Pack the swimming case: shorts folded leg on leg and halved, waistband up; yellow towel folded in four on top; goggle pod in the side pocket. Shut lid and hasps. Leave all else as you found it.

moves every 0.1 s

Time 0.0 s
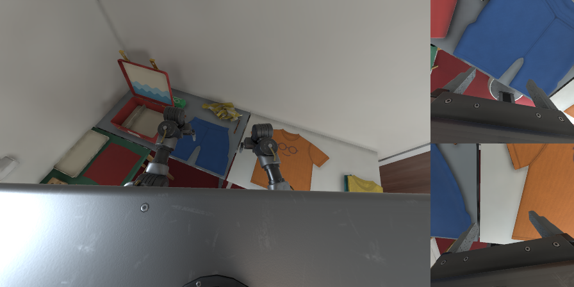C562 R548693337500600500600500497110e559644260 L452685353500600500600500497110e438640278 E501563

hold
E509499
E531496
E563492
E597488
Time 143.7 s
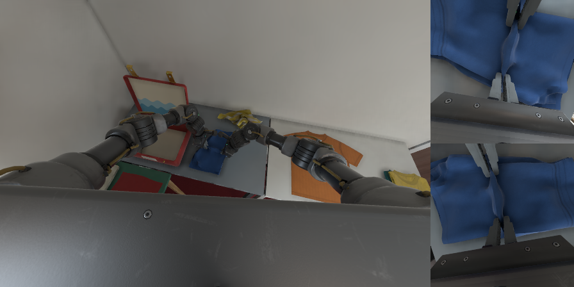C561 R507702349464592513533500594009e580617305 L483702357520598493466500406006e431607324 E503561

R501484500e499481501 L499484500e500480501
R500475500500500499500e500474501 L500475500e500474501
R500472499e501475501 L500472499500500500490e498475501
R500473499e501476501 L500473499e497476501
R501478500e500478500 L499478500e500478500
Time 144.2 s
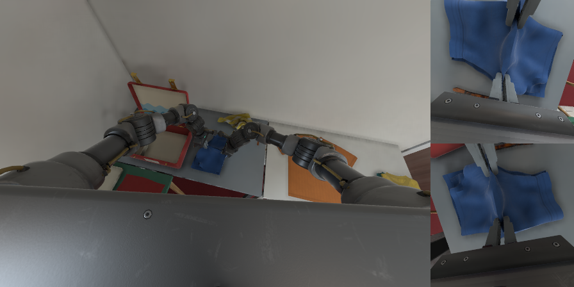C561 R507701349465593513533500594009e580617306 L483701357520598493466500406005e430607324 E503561

R500487500e498482499 L499487500e504483498
R500495500
hold
hold
hold
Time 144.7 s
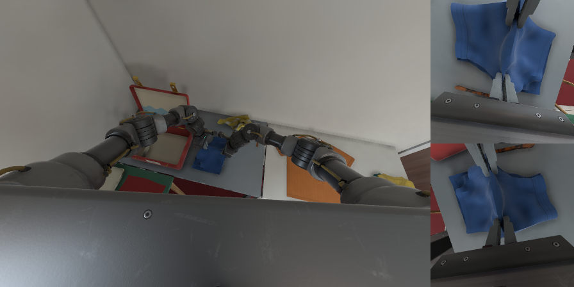C561 R507703348465593512533500594009e579617305 L482703357520598493466500406005e431607323 E503561

hold
hold
R500495500504500499500 L500495500504499499500
R500490500507500498500 L500490500507499498500
R500485499511499496500 L499485500511499496500
R499482499513499496500 L499482500513499495500
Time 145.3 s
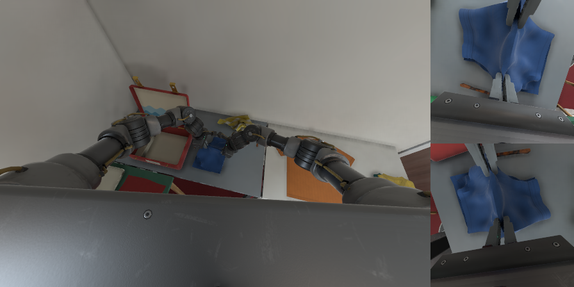C561 R507699348467592520533491594009e582617304 L482700357522598501467509406005e422608322 E503561

R499479500515499495500 L498480499514499495500
R499478500515499495500 L499477499515499495500
R499474501516499495500 L499474500516499494500
R500472501517499495500 L499472500517499494500
R499469501517499495500 L499469500517498494500
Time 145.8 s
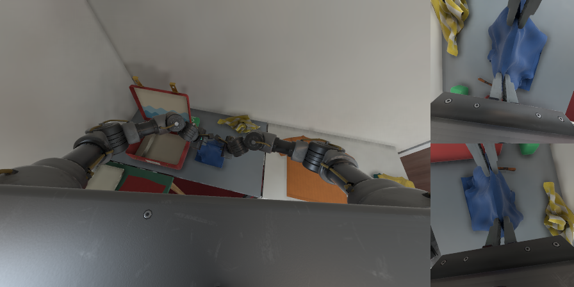C561 R507688349474586544529464589008e588617302 L482688357530591527471536411005e403609316 E503561

R499469501516498495500e507490507 L498468499516498495500
R498468502515498495500e505487511 L498468500515498495500
R498468502515498495500e503483514 L498468501515498495500
R498469502514499496500e501480517 L498469501515498495500
R498470502513499496500e498475521 L498470500514499496500
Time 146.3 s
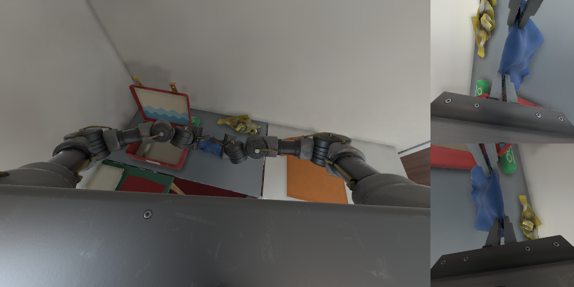C561 R506672350480574564523440577008e591610308 L481672357536579550478560423005e391609310 E503561

R498472502511499497500 L498473500512499497500
R498475501510499497500 L498474501511499497500
R499478502509499497500 L498478501509499497500e489498494
R499482502508499497500 L498482501508499498500e491498496
R499489501 L499489501
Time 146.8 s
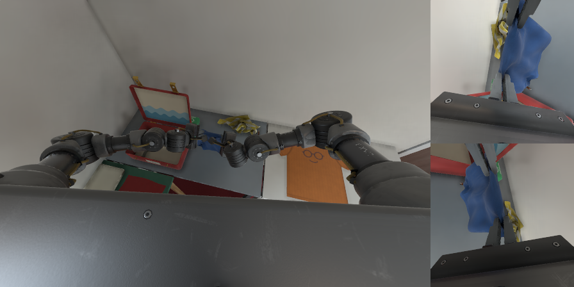C561 R505660351482563575518427566008e587596319 L480660358539567563482573434005e384608307 E503561

hold
hold
L501499500
L500499500501500499500
hold
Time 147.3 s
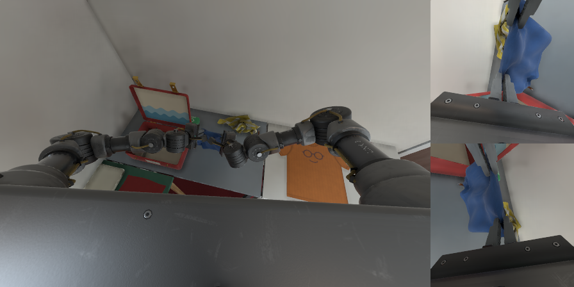C561 R505659351482562576518426565008e586595320 L480659358539566565482574435005e384608306 E503561

hold
hold
hold
hold
hold
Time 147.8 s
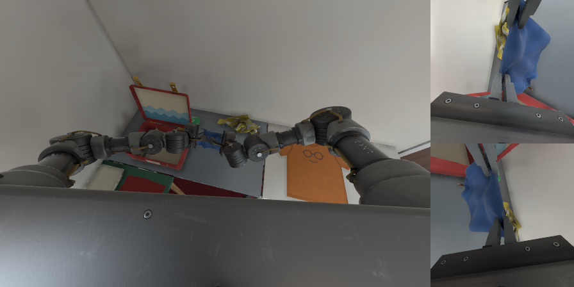C561 R505659351482562576518426565008e586595319 L480659358539565565483574435005e384608306 E503561

hold
hold
hold
hold
B500500501
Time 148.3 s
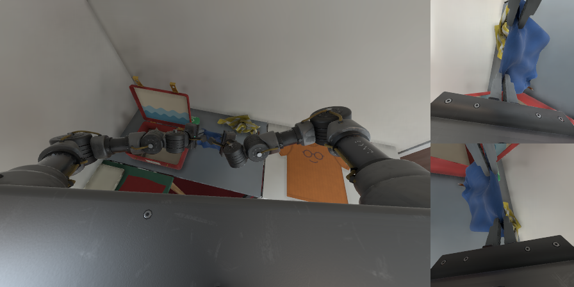C561 R505659351482562576518426565008e586595319 L480659358539565565483574435005e384608306 E503561

B500500509
B500500524
R499500500 B500500542
L497500500500500500500 B500500555
R497499500 B500500565
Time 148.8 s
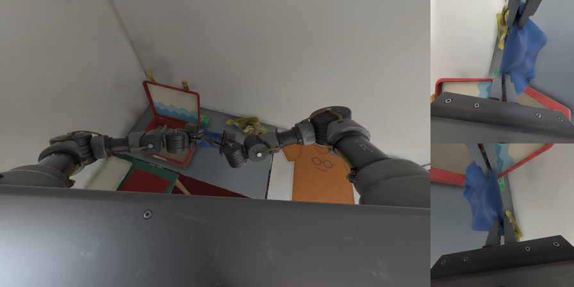C561 R505659351482562576518426565008e585595320 L479659358539566565482574435005e383608306 E503561

R498499499 L497499500 B500500569
B500500569
B500500562
B500500554
B500500540
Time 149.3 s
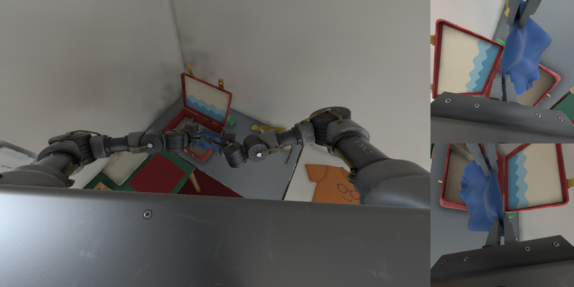C561 R505659351482562576518426565008e586595319 L479659358539566565482574435005e384607306 E503561

L501500500 B500500522
R502500500 L502500500
R503500500 L503500500
hold
hold
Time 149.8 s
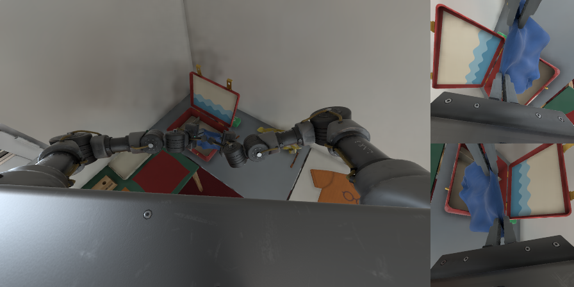C561 R505659351482562576518426565008e586595319 L480659358539566565482574435005e383608306 E503561

hold
hold
hold
hold
hold
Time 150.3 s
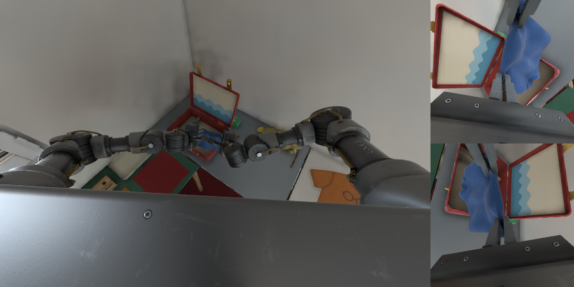C561 R505659351482562576518426565008e586595319 L480659358539566565482574435005e384608306 E503561

hold
R498499504500501500500 L499499505500501500500
R497498508501502500500 L497498510500502500500
R496497511501503499500 L497497515501503499500
R496497513501504499500 L497497517501504499500
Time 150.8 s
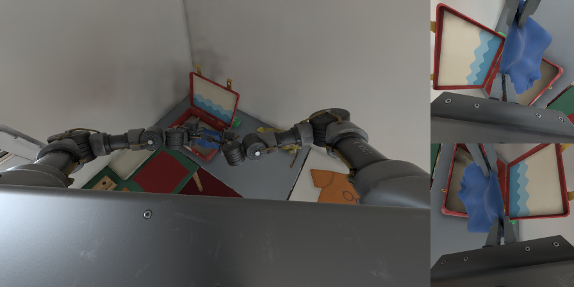C561 R504658353484562577519425564008e585597319 L479659361541565564481574436005e383606307 E503561

R496498515501505500500 L497497519501505499500
R495497516501505500500 L496496520501505500500
R495497518501505500500 L496497522501505500500
R495498519501506499500 L496497524501505499500
R495498521501506499500 L497498525501506499500
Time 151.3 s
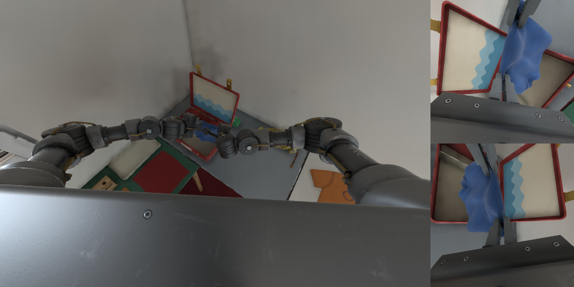C561 R502657362492561579524424561008e581603316 L477657372547564561476575439005e383602310 E503561

R494498520501506500500 L497498526501506499500
R495498521502506500500 L498499526501506500500
R495499521502506500500 L498499526501506500500
R497500521501506499500 L499500525501506500500
R497501519500505500500 L498501525501506500500e508491511
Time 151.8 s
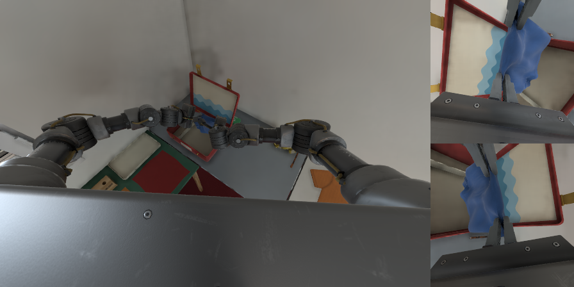C561 R499657372500559580530423557008e574605316 L476657384553563557470576443005e385598315 E503561

R497502518500505500500 L499501524501506500500
R497502518500505500500 L500501522500505500500
R498502517500505500500 L500503520500504500500
R498502515500504500500 L500502519500504500500
R499502512500504500500 L500502516500504500500
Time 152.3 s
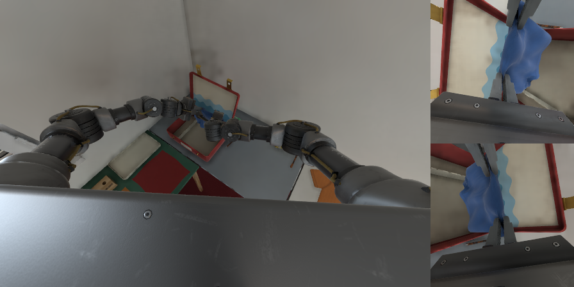C561 R498659381507560580535423554008e567607316 L476659395558563552465577446005e391595320 E503561

R499501510501503500500 L500501513500503500500
R500501506 L501501507
hold
hold
hold
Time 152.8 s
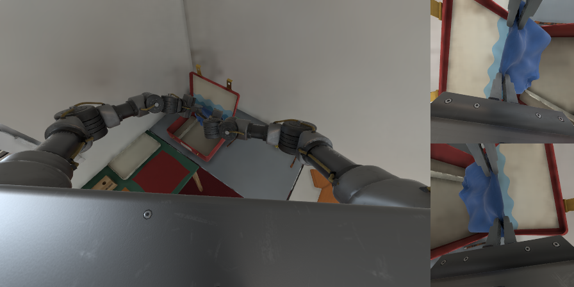C561 R498659384509559580536423553008e564606316 L476659399559563550464576447005e393595322 E503561

hold
hold
hold
hold
hold
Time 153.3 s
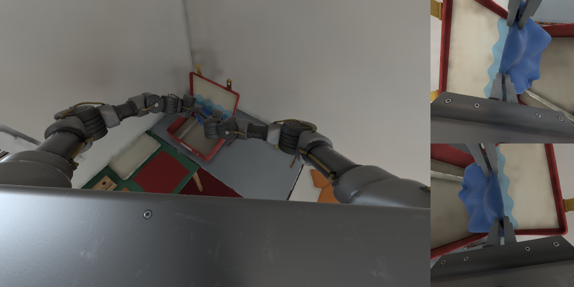C561 R498659384509559580536423553008e564606316 L476659399559563550464576447005e393595322 E503561

hold
hold
hold
hold
L500500500
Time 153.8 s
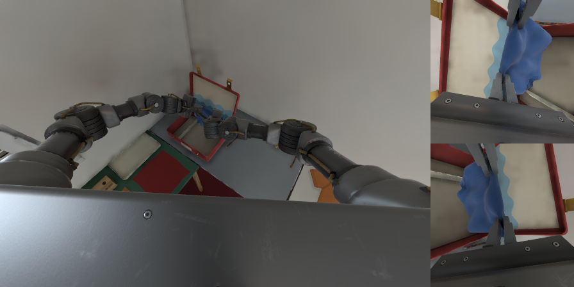C561 R498659384509559580536423553008e564606316 L476659399559563550464576447005e393595322 E503561

R499503500499500500500 L499503500
R499506501 L499507501
R499509501499500501500 L499509501499500501500
R498510500499500501500 L499510501
R499511500498500501500 L499510501498500501500
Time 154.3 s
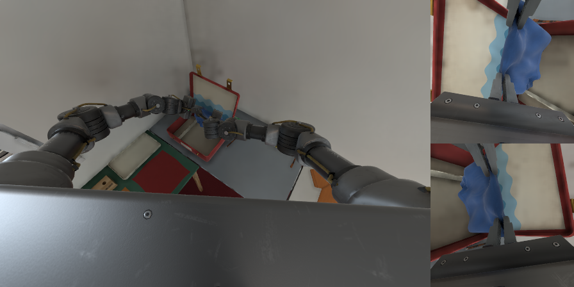C561 R498662385509561579537424554008e563607316 L476662399559564550463576446005e395596322 E503561

R499511501498500501500 L499511501
R500512501498500502500 L499512501498500501500
R500513501498500502500 L499513500498500502500
R501513502 L501513502
R502513503498500501500 L502513504499500502500
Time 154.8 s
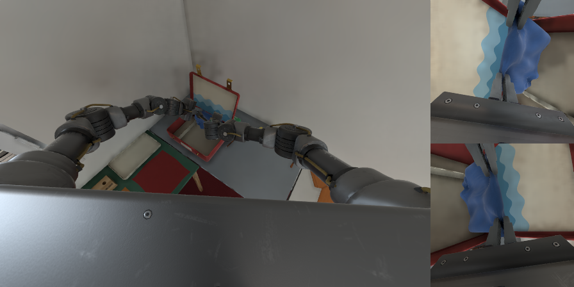C561 R497669385507563577539427556008e561609314 L476669400557567547462573443005e399597323 E503561

R504514505498500501500 L504514506498500502500
R506515507498500502500 L506514507
R507515509498500502500 L507515509498500501500
R507515509498500502500 L506516509498500502500
R505515507498500501500 L505515508498500502500
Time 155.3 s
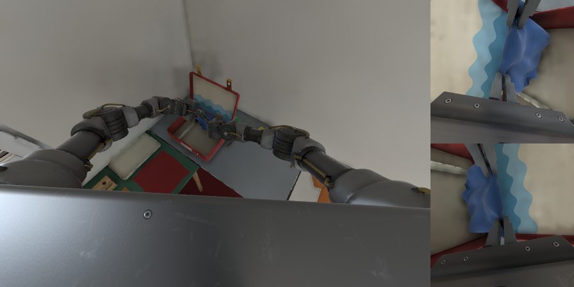C561 R500676389506566575541430559008e560611313 L478676404556570545460570441005e409599325 E503561

R503515504497500501500 L503515504498500502500
R500516500497500501500 L500516499497500502500
R497516496497500502500 L497517495497500502500
R494517492498500502500 L495517492497500502500
R493516490497500502500 L493517490497500502500
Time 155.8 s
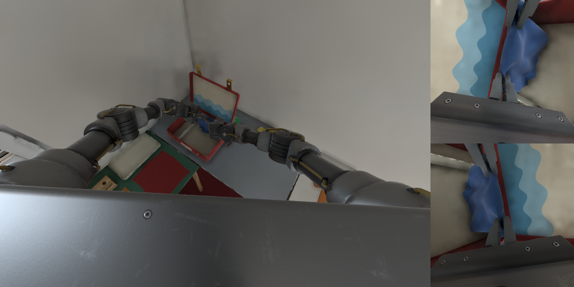C561 R500684389504570572542434562008e556613311 L478684403554574541457566438005e417601326 E503561

R493516489497500502500 L493515490497500502500
R493514488497500502500 L493514489497500502500
R493513488497500502500 L493513489497500502500
R492513488497500502500 L492513488497500502500
R492513487497500502500 L491513487497500502500
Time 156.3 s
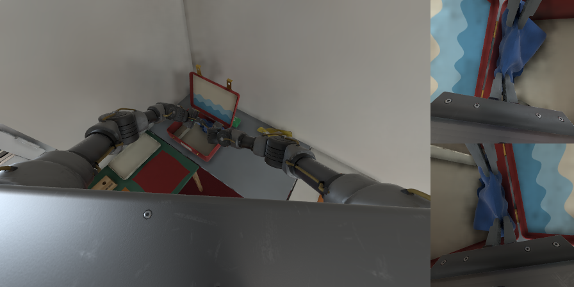C561 R496691383501573568545439565008e553617307 L474691398551577538456561435005e416604324 E503561

R492512487498500502500 L491512487497500502500
R492511487498500502500 L490511487498500502500
R491511487497500502500 L491511487498500502500
R491510487497500502500 L491511487497500502500
R491510487497500502500e494502497 L492510487497500502500
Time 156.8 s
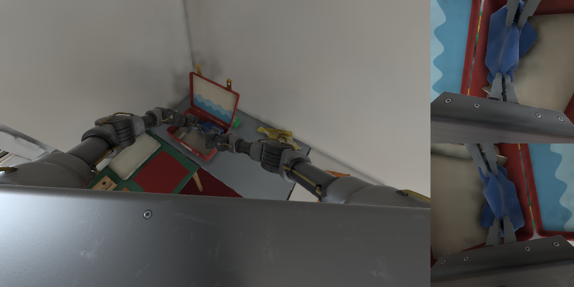C561 R492697377499576565547443568008e550619304 L470697392549580534454557432005e413606322 E503561

R492510488497500501500 L492509488497500502500
R493509489497500501500 L492509488497500502500
R493508489497500502500 L493508489497500502500
R493507488 L493507489
R493506489498500502500 L493506489498500502500
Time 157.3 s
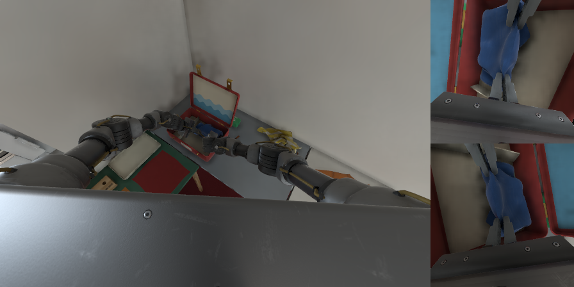C561 R488702371497579561548447570008e548621302 L466702386546583531452553430005e410607320 E503561

R493506490498500501500 L493506490498500502500
R494506491498500501500 L493506491497500502500
R494506491498500501500 L494506491
R495505491498500501500 L494505491498500501500
R495504492498500501500 L495504492498500501500
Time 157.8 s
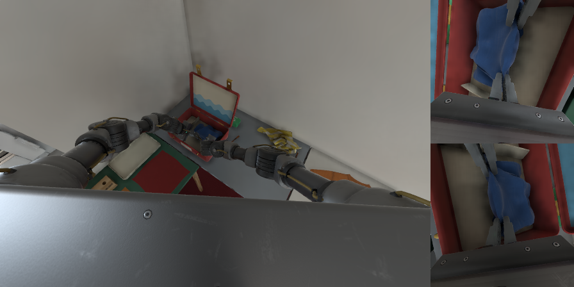C561 R485705367495581559549451572008e546622300 L463705381544585528451549428005e407608318 E503561

R495504492498500501500 L495503493
R496504493 L496503493498501501500
R498502496499500501500 L497502496
hold
L500500500
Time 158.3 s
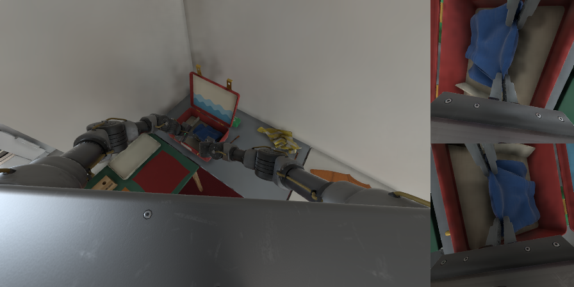C561 R483706364494582557550453573008e545623299 L461706379543586526450547427005e406608318 E503561

hold
hold
R498502497 L498502497
R497503495 L497503495
R496505493499500500500 L496504494499499501500
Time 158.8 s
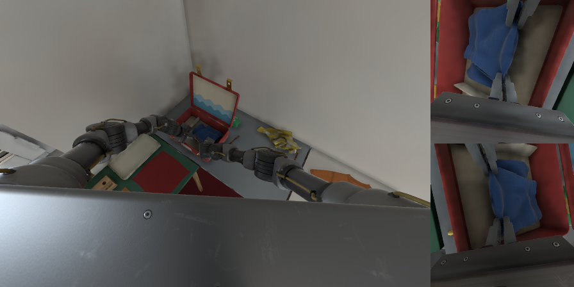C561 R482707363494582557550453573008e545623298 L460707378543586526450547427005e405608317 E503561

R496504494 L496504494
R496505494499500501500 L496505494499500501500
R496504494 L496505494
hold
L499501498
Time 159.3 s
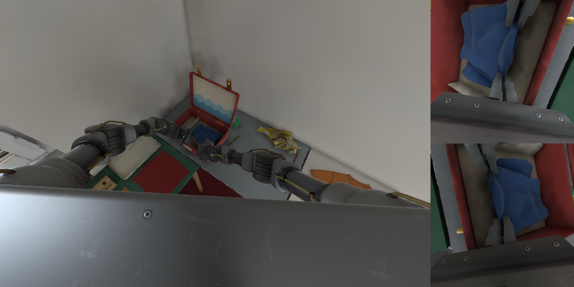C561 R481709361493583556551454573008e543624297 L459709376542587525450546427005e404609316 E503561

hold
hold
hold
R500500499500500500526 L500499500500500500529
hold
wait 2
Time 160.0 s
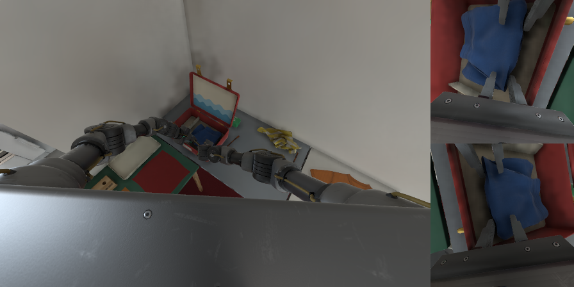C561 R481709361493583556551454573034e543624297 L459709376542587525450546427033e404609316 E503561

hold
hold
L500499499
R500499499 Le498496502
R499498499 L499498499
R499496498 L498497498
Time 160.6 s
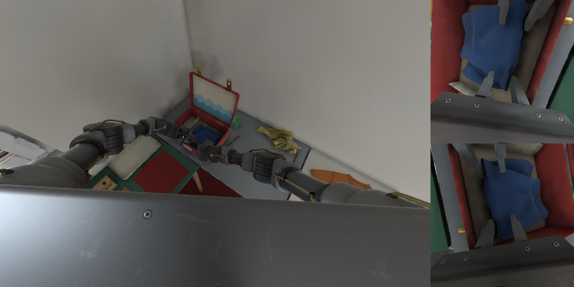C561 R480708360493583556550454573034e543624297 L459708375542587525450546427034e403608317 E503561

R498494498 L498495497
R498492497 L498492496
R497488496501500500500 L498487495
R497483494501500499500 L496483494501500499500
R496481494 L496481494
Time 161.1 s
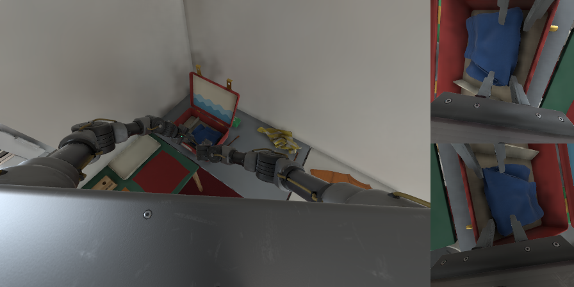C561 R479702358494582557550454573034e546624298 L457702373543587526450546427034e397606316 E503561

R496482495 L496482495
R497487496501500500500 L498486496
R499493498
hold
hold
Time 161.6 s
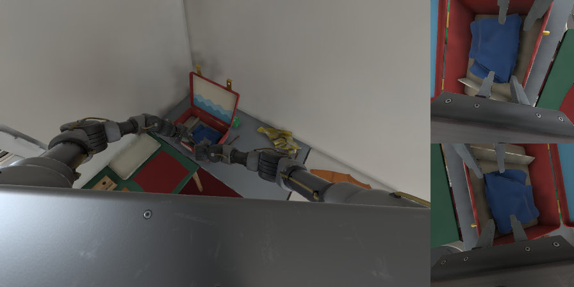C561 R478698357494582557550453573034e548624298 L456698372543586526450547427034e391603315 E503561

hold
R500492499501500499500 L499492500501500499500
R500483499502500498500 L499485500502500499500
R501476499503500498500 L498479501503500498500
R502475499503500498500 L499478500503500498500
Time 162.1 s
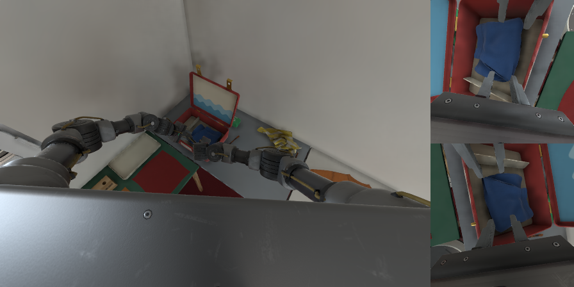C561 R478691357495580560549450571034e550624299 L456692372545585528451550428034e388601314 E503561

R504478498503502499500 L499479501502499497500
R504482497502504501500 L500481500501497497500
R507487497501506504500 L500485500497492495500
R509489496501508507500 L501487500492488493500
R513490494501509508500 L502489500489485492500
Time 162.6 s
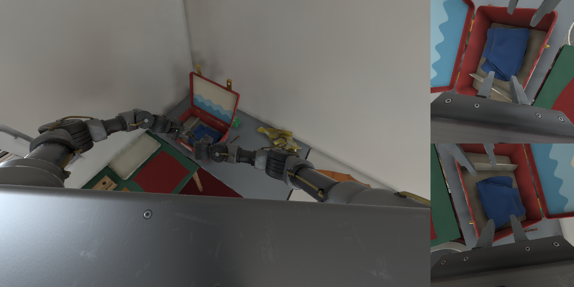C561 R481683355496578562558451565034e556624300 L456684372548582530464549421034e383599312 E503561

R516490493500509509500 L503489500489484492500
R521491492500509509500 L504491499489484492500
R524492491500510509500 L504491499489485492500
R526493490500510508500 L505492499489485492500
R528495490500509508500 L506493499489485492500
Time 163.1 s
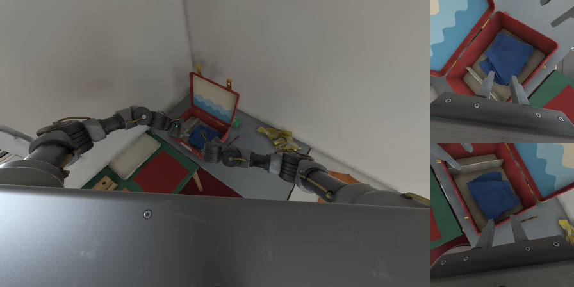C561 R492679351495578563574461554034e568626297 L458680372551581527493536407034e382600311 E503561

R528496489500508508500 L507495498490486492500
R529497489500508507500 L507496498491487493500
R528498489500508506500 L507497498492488494500
R527499490500507506500 L507498499492489494500
R524499492500506505500 L506499499493490495500
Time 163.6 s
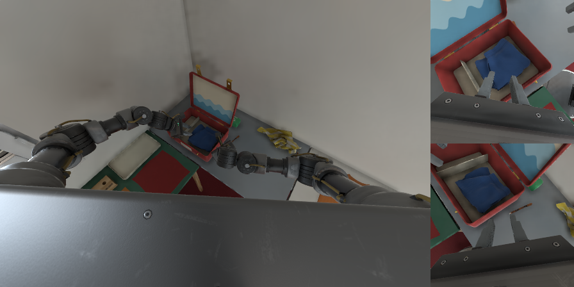C561 R506678346494577563585470544034e583626294 L461678371555579527517521404034e383602310 E503561

R521499493500505504500 L505500498494492496500
R513499496e514493504
R505500498e506494505 L501500500499498499500e499498502
Re501498503 L500500500
R499501500500500500500
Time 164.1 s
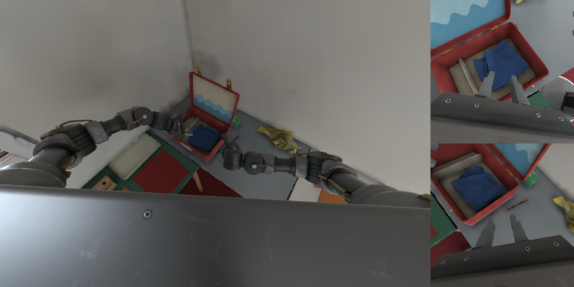C561 R510678344494577564587473541034e589623295 L462678371555579527524516404034e383602310 E503561

hold
hold
hold
B500500497
B501500486
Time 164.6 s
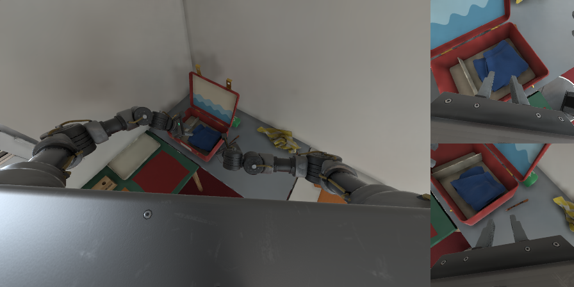C561 R510678344494577564587473541034e589623295 L462678371555579527524516404034e382602309 E503561

B502500471
R502500500 L502500501 B504500455
R503500500 L503500501 B505500443
L504500501 B505500434
R502500500 B505500428
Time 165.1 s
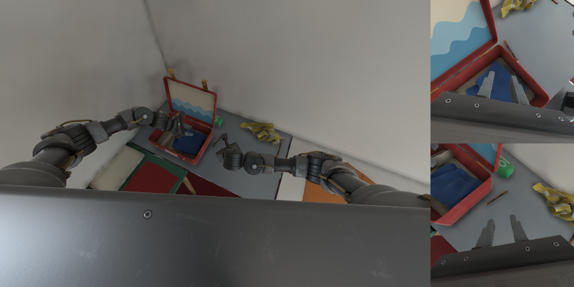C561 R511678344494577564587473541034e587623297 L462678371556579527524516404034e380602306 E503561

L501499499500501500500 B506500425
B506500428
B505500433
B504500440
B504500451
